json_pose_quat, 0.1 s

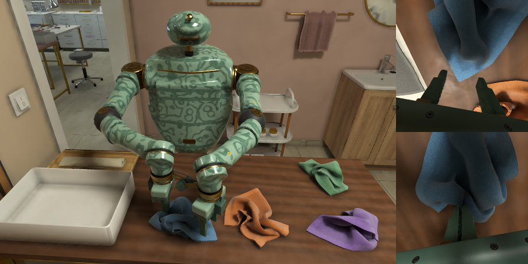R 569 -40 46, -1 1 -100, 100 -7 -1, 2. L 641 102 55, 0 0 -100, -88 48 0, 52. Base. Camera 1161 100 686, -86 -5 -51, -6 100 0
{"right": {"position": [0.569, -0.040, 0.046], "rotation": [0.007, -0.731, -0.682, 0.002], "gripper": 0.002}, "left": {"position": [0.641, 0.102, 0.055], "rotation": [0.000, -0.511, 0.860, 0.003], "gripper": 0.052}, "base": [0.000, 0.000, 0.000]}

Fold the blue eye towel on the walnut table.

{"right": {"position": [0.581, -0.043, 0.041], "rotation": [0.005, -0.732, -0.682, 0.000]}, "left": {"rotation": [0.000, -0.511, 0.859, 0.002]}}
